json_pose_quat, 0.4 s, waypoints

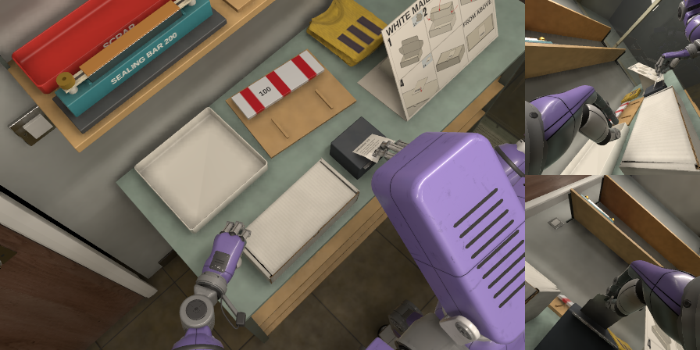R 409 -256 128, 88 -3 -47, 47 11 88, 0, tips 16 43 123, 25 52 126, 7 51 125, -10 41 57. L 482 149 155, 28 -52 -81, -38 71 -59, 8, tips 15 -35 124, 21 -58 125, 4 -59 125, -13 -59 122. Base. Camera 184 260 1199, 34 -22 -92, -69 -72 -8
{"right": {"position": [0.409, -0.256, 0.128], "rotation": [0.392, 0.576, 0.633, 0.337], "gripper": 0.000, "thumb": [0.016, 0.043, 0.123], "index": [0.025, 0.052, 0.126], "middle": [0.007, 0.051, 0.125], "ring": [-0.010, 0.041, 0.057]}, "left": {"position": [0.482, 0.149, 0.155], "rotation": [0.074, -0.228, 0.922, -0.302], "gripper": 0.008, "thumb": [0.015, -0.035, 0.124], "index": [0.021, -0.058, 0.125], "middle": [0.004, -0.059, 0.125], "ring": [-0.013, -0.059, 0.122]}, "base": [0.000, 0.000, 0.000]}

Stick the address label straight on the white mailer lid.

{"right": {"position": [0.413, -0.232, 0.170], "thumb": [0.019, 0.064, 0.113], "index": [0.020, 0.037, 0.119], "middle": [0.004, 0.039, 0.117], "ring": [-0.011, 0.042, 0.056]}, "left": {"position": [0.482, 0.149, 0.154], "ring": [-0.013, -0.060, 0.122]}}
